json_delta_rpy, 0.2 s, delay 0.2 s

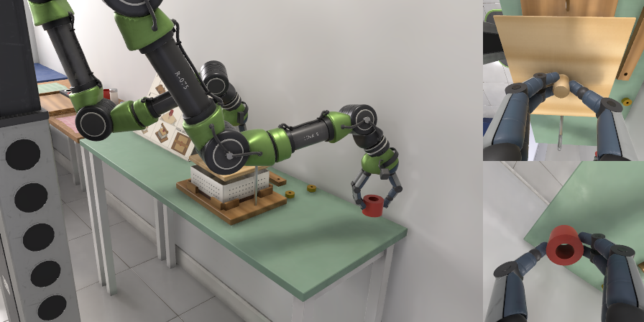R 618 -446 88, 0 0 -100, -74 68 0, 42, tips 0 -30 144, 12 30 146, -12 30 146. L 455 -56 147, -5 4 -100, 99 -9 -5, 13, tips 0 15 144, 12 -14 145, -12 -16 146. Base. Camera -315 -993 631, 60 70 -39, 76 -65 1

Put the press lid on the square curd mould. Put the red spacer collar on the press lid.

{"right": {"grip": 0.22}, "left": {"position": {"x": 1.8, "y": -2.1, "z": -2.8}, "grip": 0.00}}
